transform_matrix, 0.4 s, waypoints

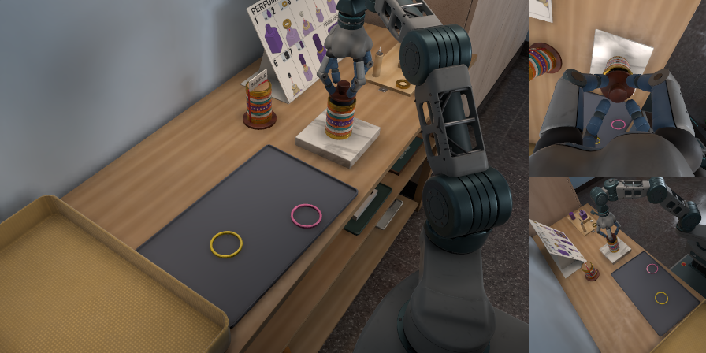R 507 -418 186, 0 0 -100, -87 49 0, 48, tips 0 -33 158, 33 0 158, 0 34 157, -34 0 158. Base. Camera 56 508 843, 44 -57 -69, -81 -59 -2
matrix: -0.495 -0.869 0.003 0.507 -0.869 0.495 -0.001 -0.418 0.000 -0.003 -1.000 0.186; gripper: 0.048; thumb: 0.000 -0.033 0.158; index: 0.033 0.000 0.158; middle: 0.000 0.034 0.157; ring: -0.034 0.000 0.158
base: 0.000 0.000 0.000

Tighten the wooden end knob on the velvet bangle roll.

matrix: -0.497 -0.868 0.003 0.507 -0.868 0.497 -0.001 -0.418 -0.001 -0.003 -1.000 0.185; gripper: 0.021; thumb: 0.000 -0.018 0.158; index: 0.018 0.000 0.158; middle: 0.000 0.020 0.157; ring: -0.018 0.000 0.158
